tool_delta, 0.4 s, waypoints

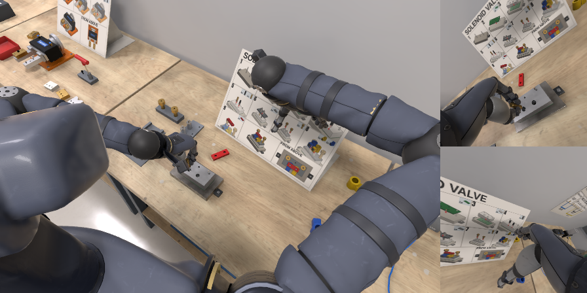R 184 547 491, 0 100 0, 96 0 28, 96, tips 15 -12 123, 21 106 124, 4 106 125, -13 107 122, -28 104 102. L -117 701 479, -1 100 3, -61 2 -79, 3, tips 15 -36 124, 24 -52 125, 6 -56 125, -10 -43 56, -22 -42 51. Base. Camera 799, -2 79 61, 100 3 0

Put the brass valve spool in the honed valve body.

R500500500 L499501505500500500497t499493498i500502500m500505498r500500500l500500500 B500500500
